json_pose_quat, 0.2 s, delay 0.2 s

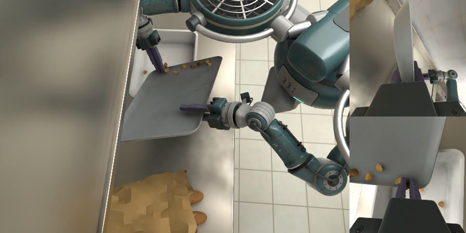R 293 -418 1012, 9 58 -81, 68 -62 -38, 7. L 382 -163 1184, 40 -75 -52, -6 -59 80, 18. Camera 620 149 2055, -21 -34 -92, -76 64 -6
{"right": {"position": [0.293, -0.418, 1.012], "rotation": [0.271, -0.888, -0.338, -0.153], "gripper": 0.007}, "left": {"position": [0.382, -0.163, 1.184], "rotation": [0.448, 0.870, 0.065, 0.196], "gripper": 0.018}}

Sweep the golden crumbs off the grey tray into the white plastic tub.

{"right": {"position": [0.283, -0.431, 1.015], "rotation": [0.271, -0.888, -0.339, -0.152], "gripper": 0.009}, "left": {"position": [0.382, -0.163, 1.186], "rotation": [0.453, 0.867, 0.068, 0.198], "gripper": 0.013}}
